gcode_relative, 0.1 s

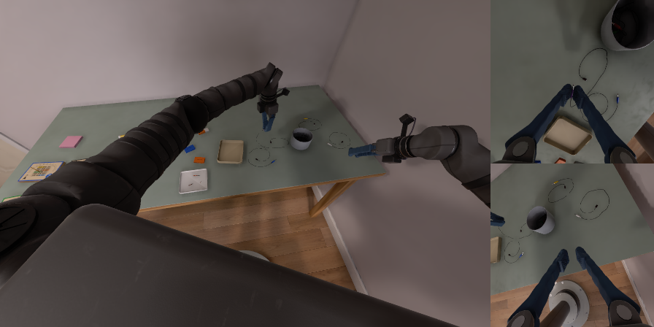R 604 -277 136, 46 36 -81, 29 -93 -24, 16. L 704 95 81, 6 -6 -100, -77 -63 -1, 4. Camera 89 21 636, 55 17 -82, 29 -96 0

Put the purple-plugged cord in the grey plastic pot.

T2 G91 G1 X-1.4 Y-2.4 Z24.1 A-1.2 B-0.9 C0.2 S0.0
